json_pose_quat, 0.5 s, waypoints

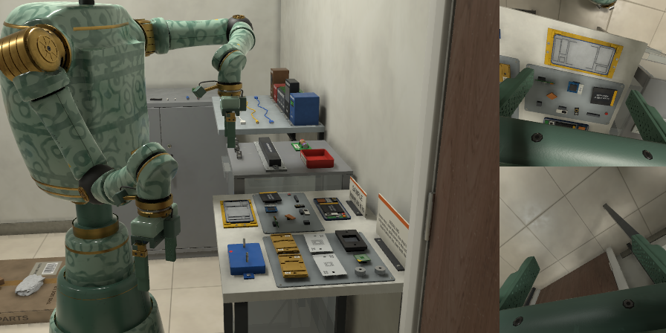R 375 -367 96, -1 0 -100, 0 100 0, 110. L 355 147 228, -1 0 -100, -38 93 0, 110. Base. Camera 808 -1204 604, -27 91 -31, 96 28 -1
{"right": {"position": [0.375, -0.367, 0.096], "rotation": [0.006, 0.000, -1.000, 0.001], "gripper": 0.110}, "left": {"position": [0.355, 0.147, 0.228], "rotation": [0.005, 0.192, -0.981, 0.001], "gripper": 0.110}, "base": [0.000, 0.000, 0.000]}

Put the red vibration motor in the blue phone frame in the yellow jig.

{"right": {"position": [0.373, -0.367, 0.036], "rotation": [0.000, 0.000, -1.000, 0.000]}, "left": {"position": [0.355, 0.147, 0.178]}, "base": [0.000, 0.000, -0.001]}
